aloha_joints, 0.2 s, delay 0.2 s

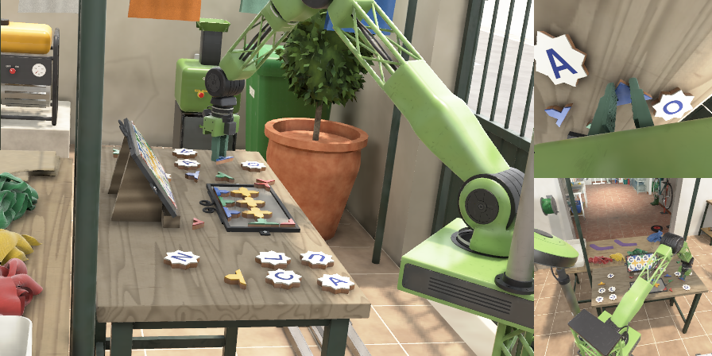R joints 10 49 90 0 41 -4, 934 -154 19, 0 0 -100, -11 -99 0, 21. Torso joints 617. Base. Camera -397 1800 699, 49 -82 -29, -84 -53 9
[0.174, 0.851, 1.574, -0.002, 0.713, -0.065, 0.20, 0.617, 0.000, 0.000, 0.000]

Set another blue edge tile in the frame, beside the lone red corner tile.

[0.151, 0.762, 1.700, -0.001, 0.683, -0.237, 0.09, 0.617, 0.000, 0.000, 0.000]
